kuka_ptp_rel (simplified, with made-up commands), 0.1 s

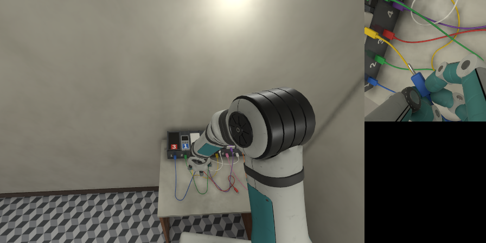R joints -26 26 128 -58 14 -78, 512 163 154, 36 -5 -93, -87 35 -36, 21, tips 0 28 99, 13 -4 132, 9 10 132, -9 10 132, -12 -4 132. Torso joints 790. Base. Camera 24 198 922, 72 8 -69, 11 -99 0

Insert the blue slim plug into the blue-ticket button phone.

PTP_REL {A1 -2.13, A2 1.56, A3 -2.14, A4 -0.53, A5 -0.08, A6 -3.81}
GRIP(6.1)
